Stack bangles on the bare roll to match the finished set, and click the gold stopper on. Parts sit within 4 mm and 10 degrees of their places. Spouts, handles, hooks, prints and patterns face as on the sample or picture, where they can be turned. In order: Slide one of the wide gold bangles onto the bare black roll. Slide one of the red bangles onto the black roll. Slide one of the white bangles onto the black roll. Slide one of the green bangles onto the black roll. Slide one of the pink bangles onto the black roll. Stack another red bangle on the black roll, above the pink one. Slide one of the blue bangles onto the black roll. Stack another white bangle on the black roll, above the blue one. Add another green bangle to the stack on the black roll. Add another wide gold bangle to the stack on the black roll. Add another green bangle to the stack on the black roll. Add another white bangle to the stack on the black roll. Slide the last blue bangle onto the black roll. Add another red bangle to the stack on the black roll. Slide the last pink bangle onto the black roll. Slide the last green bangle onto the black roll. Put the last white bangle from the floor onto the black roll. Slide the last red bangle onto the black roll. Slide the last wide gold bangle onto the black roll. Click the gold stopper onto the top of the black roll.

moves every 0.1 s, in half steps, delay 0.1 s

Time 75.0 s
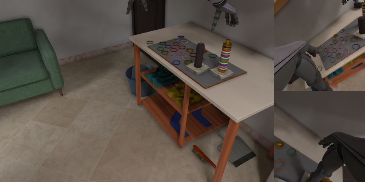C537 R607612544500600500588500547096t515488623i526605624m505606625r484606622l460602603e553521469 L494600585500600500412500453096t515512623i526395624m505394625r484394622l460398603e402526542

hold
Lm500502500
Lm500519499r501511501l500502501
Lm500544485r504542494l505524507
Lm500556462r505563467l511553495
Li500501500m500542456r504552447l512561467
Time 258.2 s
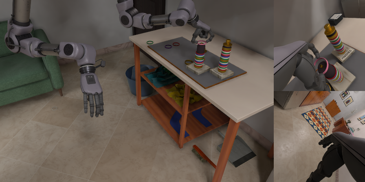C537 R448651430481597485550497413096t515488623i526605624m505606625r484606622l460602603e365598481 L581633536501600500404501472028t515483608i524424609m505456567r488459560l473462554e484602560

L500506500494500499500
L500510500486500500500
L500516502476500498500
L499518504467500494500
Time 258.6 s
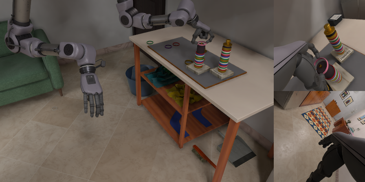C537 R448651429481597485550497413096t515488623i526605624m505606625r484606622l460602603e365598481 L581634535501600496404500472028t515483608i524424609m505456567r488459560l473462554e483603562

L499520504463500493500
L497520504463500493500
L500520502461498493500
L500520502461498493500
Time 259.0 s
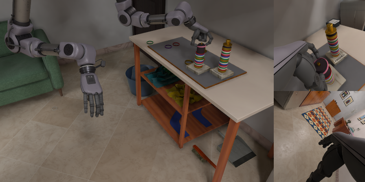C537 R448651430481597485550497413096t515488623i526605624m505606625r484606622l460602603e365598481 L581638535505596471404497473028t515483608i524424609m505456567r488459560l473462554e480604574

L499518504461498493500
L500518502463498493500
L498524502463498493500t501496500i500503500
L498528500465498494500t501496500i500502500
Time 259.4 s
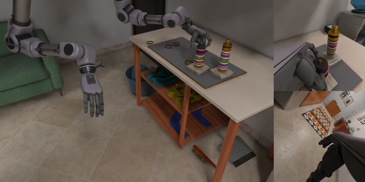C537 R448651430481597485550497413096t515488623i526605624m505606625r484606622l460602603e365598481 L581641535510584446404494473026t515483608i523427609m505456566r488459560l473462554e477603586

L500522498477498494500i500502500
L500516498i500503500
hold
Lt500496499
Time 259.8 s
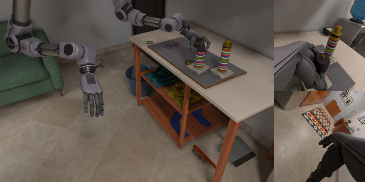C537 R448651430481597485550497413096t515488623i526605624m505606625r484606622l460602603e365598481 L581645534514573433404493473025t515482609i523427609m505456567r488459560l473462554e475603590

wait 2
L498506500502500502500t500498500i500501500
L498508502t501500500i500501500
L491506519t500501500i500499500
L481502541502498502500t500501500
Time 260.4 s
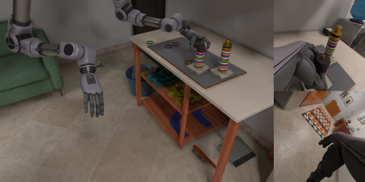C537 R448651430481597485550497413096t515488623i526605624m505606625r484606622l460602603e365598481 L581645534514572432404493473026t516483609i523428608m505456567r488459560l473462554e475603590

L465504569506494503500t499502500i500498501
L452506587511488504500t500502500i500498501
L444508590515482505500t500503501i500495502m500500503r500501503l500501502
L440514587517476505500m500500505r500501504l500501504
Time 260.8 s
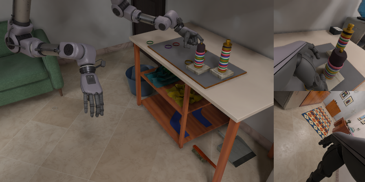C537 R448651430481597485550497413096t515488623i526605624m505606625r484606622l460602603e365598481 L574646550516576438406492466029t515485609i523426609m505456567r488459560l473462554e469600602

L438518587519474505500t500501501m500500506r500501505
L438520587519474507500i500499501l500500503
L440518587519474509500
L440518587519472509500m500500501r500500501
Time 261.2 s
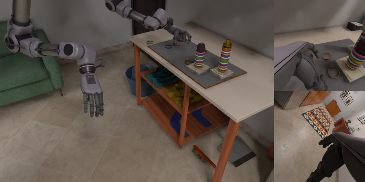C537 R448651430481597485550497413096t515488623i526605624m505606625r484606622l460602603e365598481 L561650569523585452415494448032t515486610i524422611m505456573r489460565l473462559e458595614

L438518587519472509500
L438520587518474511500m500500501
L440520587516474513500
L440520587516472513500
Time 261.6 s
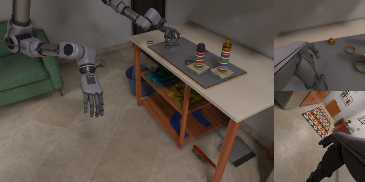C537 R448651430481597485550497413096t515488623i526605624m505606625r484606622l460602603e365598481 L548654588524592468427496432032t515486610i524422611m505456574r489460566l473462559e450588624

L438520589516472513500
L438520587516472515500
L440520589515472517500
L440518587513472517500
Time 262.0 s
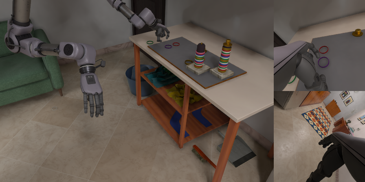C537 R448651430481597485550497413096t515488623i526605624m505606625r484606622l460602603e365598481 L535658607520597483443497418032t515486610i524422611m505456574r489460566l473462559e446580631

L440518585511472516500
L440520587511472518500
L442522585511472518500
L445524580511474518500
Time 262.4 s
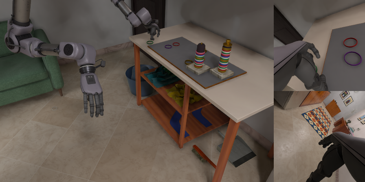C537 R448651430481597485550497413096t515488623i526605624m505606625r484606622l460602603e365598481 L522663626510599494461499408032t515486610i524422611m505456574r489460566l473462559e446573638

L459528560509478516500
L473528538506482513500
L489518514503490507500
L495506505
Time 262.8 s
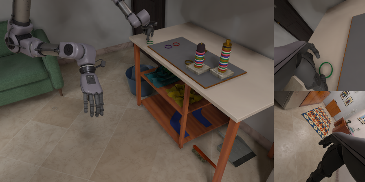C537 R448651430481597485550497413096t515488623i526605624m505606625r484606622l460602603e365598481 L514668637500600500475500403032t515486610i524422611m505456574r489460566l473462559e447571640

hold
L500500500
L502504498
L500514498
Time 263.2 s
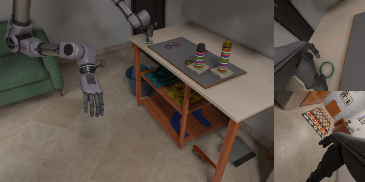C537 R448651430481597485550497413096t515488623i526605624m505606625r484606622l460602603e365598481 L513668638500600501476501403032t515486610i524422611m505456574r489460566l473462559e447572639

L500526498
L500528498
L500524498
L500520500
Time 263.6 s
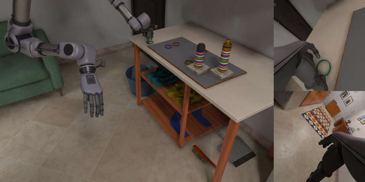C537 R448651430481597485550497413096t515488623i526605624m505606625r484606622l460602603e365598481 L514673637500600501476500403032t515486610i524422611m505456574r489460566l473462559e446576636

L500516500
hold
L500502500
hold
Li500499500
L500502500t500498498i500501498
L500504500t500495498i500504498
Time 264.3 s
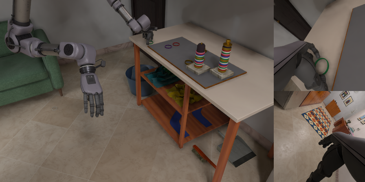C537 R448651430481597485550497413096t515488623i526605624m505606625r484606622l460602603e365598481 L514676637500600501476501403032t515486610i524422611m505456574r489460566l473462559e445578633

L500506500t500495499i500505499
L500504500t500499500i500501500
L500504500t500498500i500502500m500500499r500500499
Lm500500497r500500497l500500498
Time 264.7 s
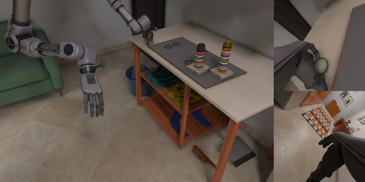C537 R448651430481597485550497413096t515488623i526605624m505606625r484606622l460602603e365598481 L514676637500600501476501403029t515484608i524424609m505456574r489460566l473462559e445579633

Li500503500
Lt501497500m500500497r500500497l500500497
L498500500m500500497r500500497
L500480498
L503454496t500497500m500500497r500499498l500499498
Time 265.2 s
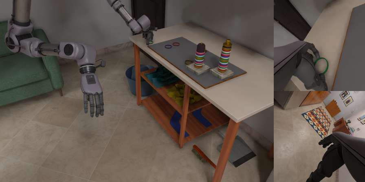C537 R448651430481597485550497413096t515488623i526605624m505606625r484606622l460602603e365598481 L514676637500600501476501403029t515484608i524424609m505456570r489460562l473462556e445579633

L508426491500504500500t500495500i500504499
L516408480500510500500
L528408458500516502500
L539420438500524502500
